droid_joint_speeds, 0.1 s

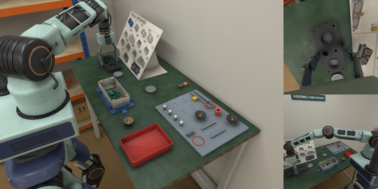R joints -46 84 41 39 -45 68 -22, 384 588 32, 0 0 -100, 100 8 0, 90. Torso joints 414. Base. Camera 119 -537 635, 31 72 -62, 91 -42 -3

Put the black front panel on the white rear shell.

[0.16, -0.32, 0.00, 0.43, 0.04, -0.02, 0.11, 0.38, -0.001, 0.000, 0.000, 0.00]
